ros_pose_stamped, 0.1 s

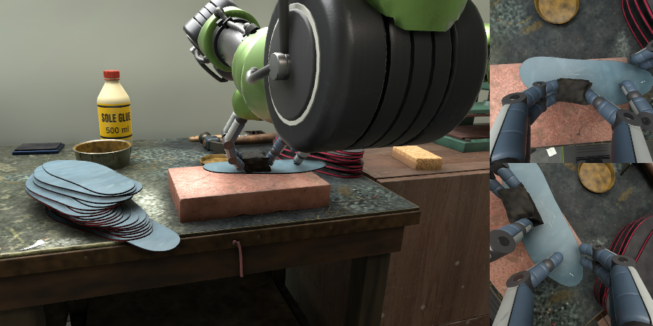R 556 55 64, 34 26 -90, 87 -46 19, 24, tips 0 -21 146, 12 20 147, -12 20 147. L 530 156 67, 34 -5 -94, -13 -99 0, 37, tips 0 28 146, 12 -26 147, -12 -26 147. Camera -94 360 259, 92 -27 -30, -28 -96 2
right_pose: {position: {x: 0.5558, y: 0.0545, z: 0.0641}, orientation: {x: -0.825, y: -0.521, z: -0.218, w: 0.022}}
right_gripper: {position: 0.0240}
right_thumb: {thumb_x: 0.0000, thumb_y: -0.0211, thumb_z: 0.1457}
right_index: {index_x: 0.0115, index_y: 0.0200, index_z: 0.1468}
right_middle: {middle_x: -0.0115, middle_y: 0.0200, middle_z: 0.1468}
left_pose: {position: {x: 0.5295, y: 0.1561, z: 0.0668}, orientation: {x: 0.982, y: -0.065, z: 0.175, w: 0.012}}
left_gripper: {position: 0.0366}
left_thumb: {thumb_x: 0.0000, thumb_y: 0.0276, thumb_z: 0.1458}
left_index: {index_x: 0.0115, index_y: -0.0260, index_z: 0.1468}
left_middle: {middle_x: -0.0115, middle_y: -0.0261, middle_z: 0.1468}

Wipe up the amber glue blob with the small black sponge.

right_pose: {position: {x: 0.5551, y: 0.0545, z: 0.0601}, orientation: {x: -0.825, y: -0.521, z: -0.217, w: 0.020}}
right_gripper: {position: 0.0284}
right_thumb: {thumb_x: 0.0000, thumb_y: -0.0258, thumb_z: 0.1469}
right_index: {index_x: 0.0115, index_y: 0.0196, index_z: 0.1470}
right_middle: {middle_x: -0.0115, middle_y: 0.0196, middle_z: 0.1470}
left_pose: {position: {x: 0.5289, y: 0.1505, z: 0.0661}, orientation: {x: 0.982, y: -0.065, z: 0.175, w: 0.011}}
left_gripper: {position: 0.0336}
left_thumb: {thumb_x: 0.0000, thumb_y: 0.0256, thumb_z: 0.1455}
left_index: {index_x: 0.0115, index_y: -0.0248, index_z: 0.1464}
left_middle: {middle_x: -0.0115, middle_y: -0.0244, middle_z: 0.1465}
